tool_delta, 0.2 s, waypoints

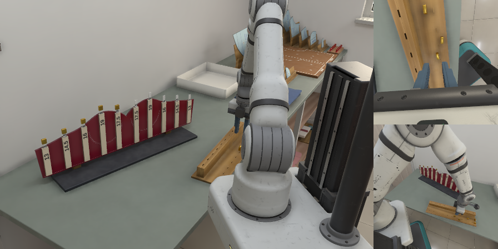R 240 676 1271, 0 100 0, 86 0 -51, 24. Base. Camera 768, 2 46 89, 100 -4 0

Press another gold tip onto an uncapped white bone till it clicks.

R500501505 B500500500
